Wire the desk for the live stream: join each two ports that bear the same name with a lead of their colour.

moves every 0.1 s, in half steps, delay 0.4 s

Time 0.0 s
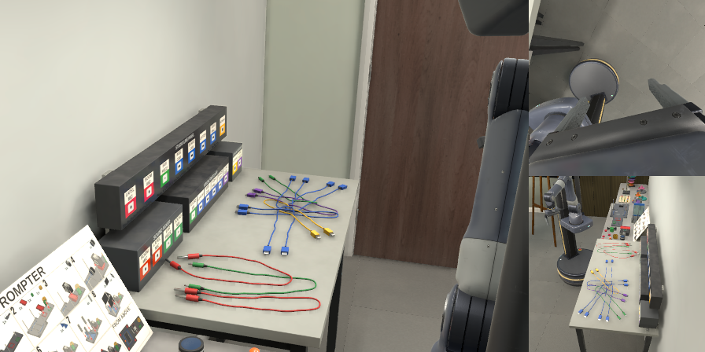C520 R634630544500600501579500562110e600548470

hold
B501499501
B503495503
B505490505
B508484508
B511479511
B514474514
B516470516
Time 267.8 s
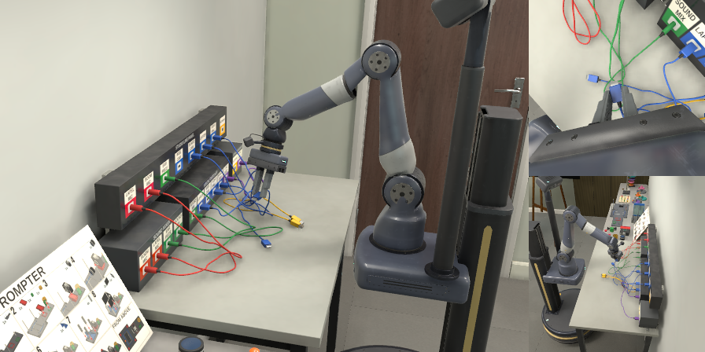C520 R499664651475593474428500569019e580563645

R450508530500572504500
R444516535501562506500
R435522544500552509500
R441528562501532513500
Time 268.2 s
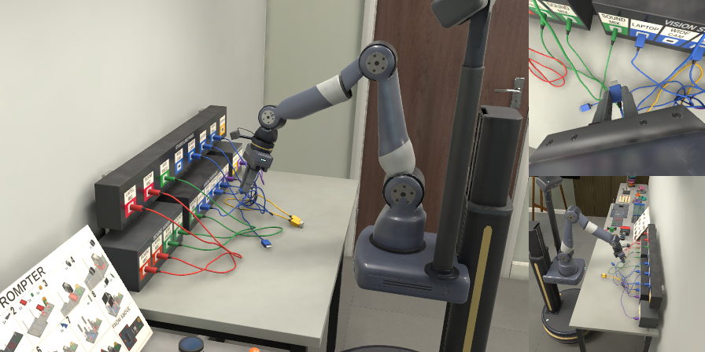C520 R488663658465593493478499598019e578563645

R451534577504512516500
R473542579505502518500
R489550572503500519500
R497548552502500517500
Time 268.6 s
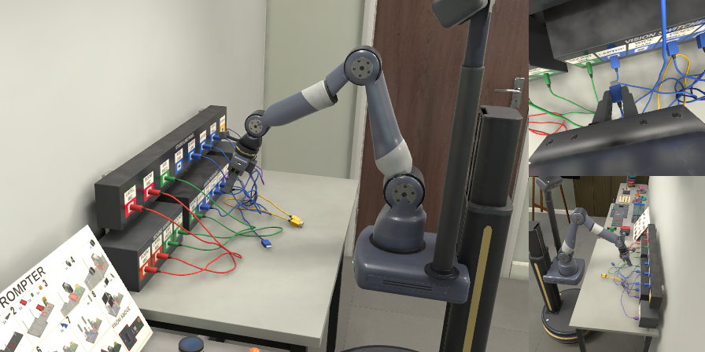C520 R475667666460591508520500598019e569567646

R498542530503500514500
R501528513503500510500
R504514507503500505500
R502504504502500504500
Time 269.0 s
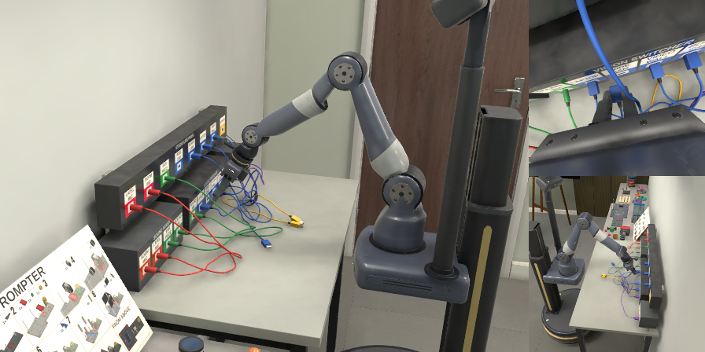C520 R468677682449585512523500597019e560572653

hold
R503500501
hold
hold
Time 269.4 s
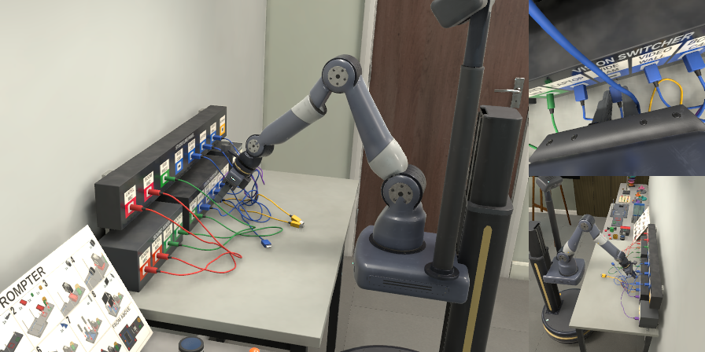C520 R468682685444582513523500597019e557574656

hold
hold
hold
R502498499
R501498497
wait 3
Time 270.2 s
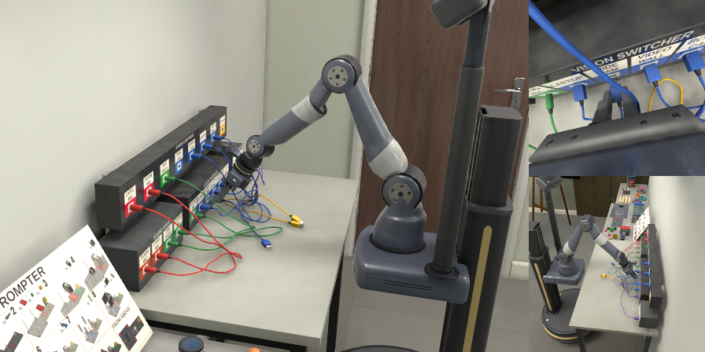C520 R468683686444581513523500597019e556575656

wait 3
R498500501
R494500501
R490500503
R489500504
R485498506
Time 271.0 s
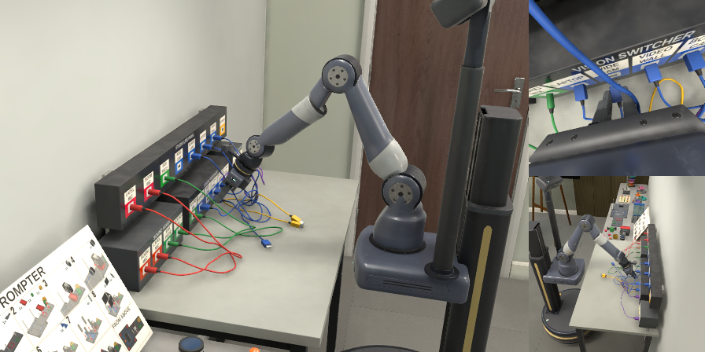C520 R468683685444581513523500597019e556575656

R484498504
R482500505501500502500
R480500504500500504500
R478498505501500506500
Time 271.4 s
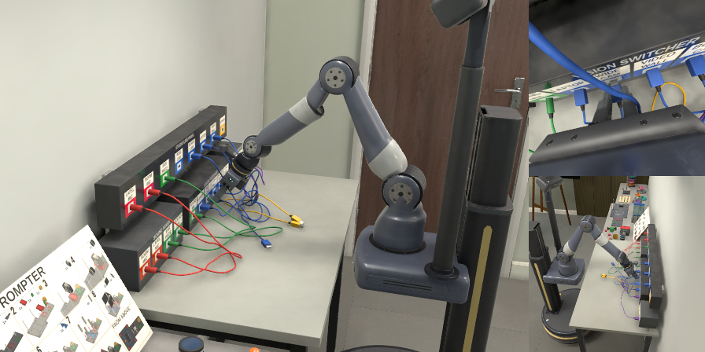C520 R465683686443581513523500597019e555576656

R472498506
hold
R472498506502498508500
hold
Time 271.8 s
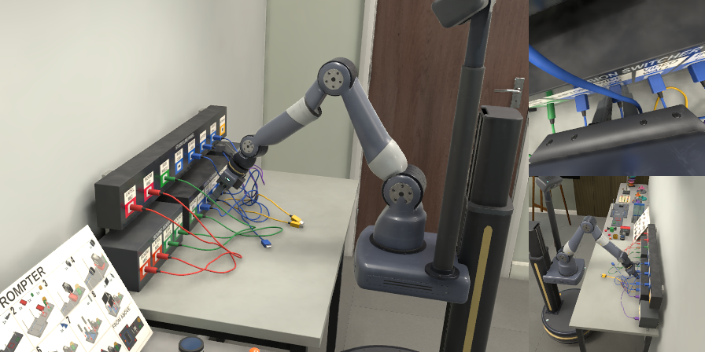C520 R463683686443581513523500597019e553577657

hold
R486500503502500504500
R500500500501500502500
R502500499500500500500
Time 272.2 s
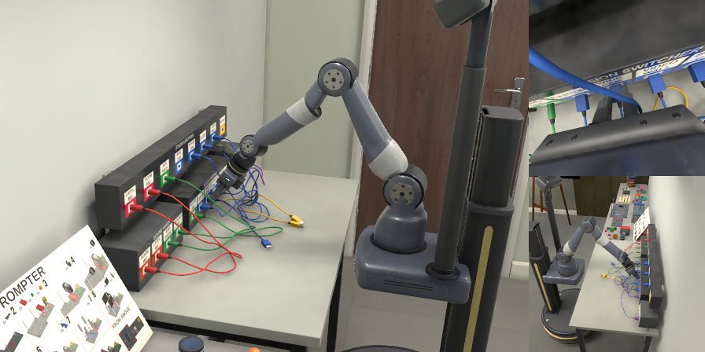C520 R463683686444582513523500597019e553577657

hold
hold
hold
hold
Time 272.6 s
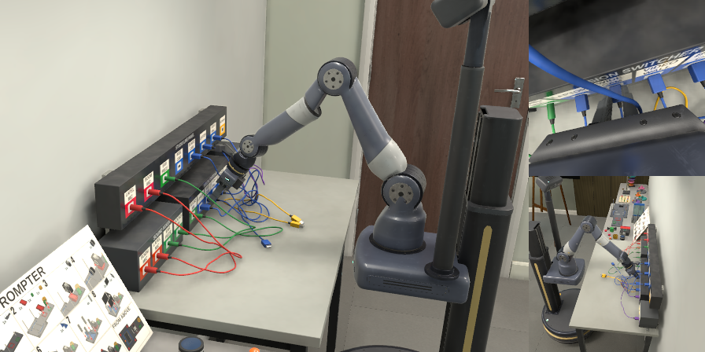C520 R463683686444581514523500597019e553577657

R502500499500500500512
hold
hold
hold
R504492500
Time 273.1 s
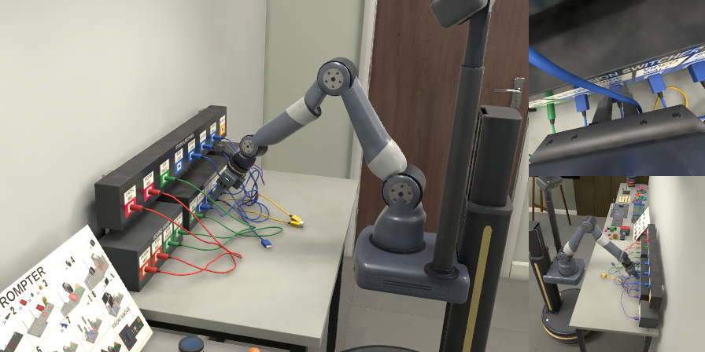C520 R463683686444582514523500597021e553577657

R512480498
R527462495
R545442491500500500503
R568436490498500496500
R587444493499500494500
